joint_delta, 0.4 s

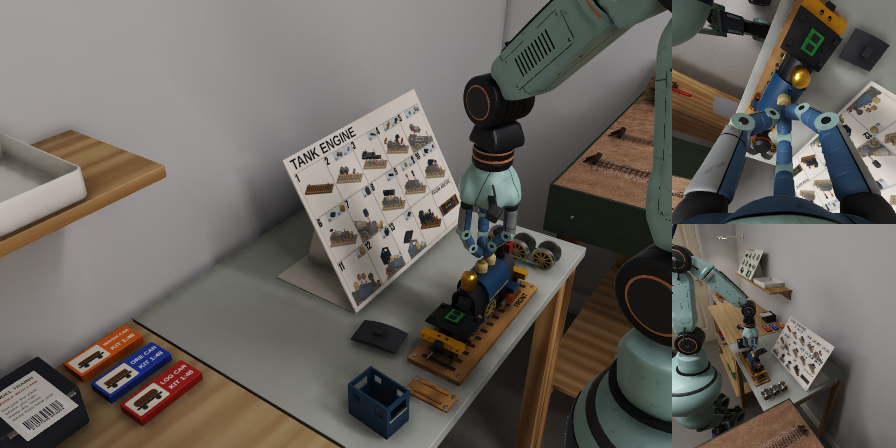R joints 40 -7 136 8 44 -23, 210 -183 165, 0 0 -100, 92 -39 0, 0, tips 0 -6 147, 7 4 147, -7 4 147. Torso joints 243. Base. Camera 191 708 744, 24 -82 -52, -96 -26 -3

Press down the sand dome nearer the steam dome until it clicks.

R497506503501491501500t500505498i495497497m506496497 B500500500
